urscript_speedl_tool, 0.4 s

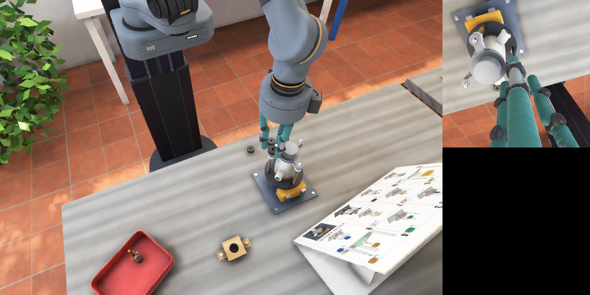R 112 550 395, -1 100 0, -65 0 -76, 32. Base. Camera 1581, -3 81 58, 100 4 0

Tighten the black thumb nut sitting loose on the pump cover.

speedl(in_tool([0.052, 0.022, -0.007, -0.01, 0.01, -0.54]), a=5)
rq_move(230)
set_base([0.000, 0.000, 0.000])
